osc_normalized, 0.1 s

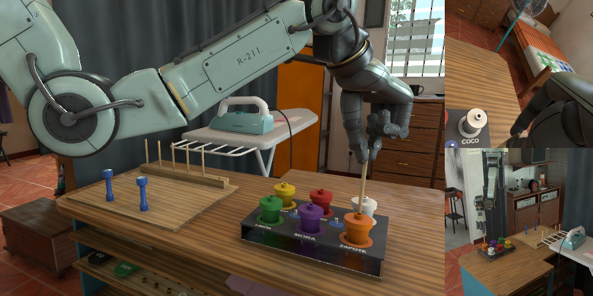R 702 -131 215, 7 0 -100, 100 -3 7, 0, tips 19 45 148, 22 67 150, 8 53 81, -14 50 72. Base. Camera 251 -484 349, 42 87 -23, 90 -44 -1

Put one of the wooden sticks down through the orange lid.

[0.001, -0.002, -0.011, 0.000, 0.000, 0.000, 1.00, 0.000, 0.000, 0.000, 0.000, 0.000, 0.000, 0.000, 0.000, 0.000, 0.000, 0.000, 0.000, 0.000, 0.000, 0.000]
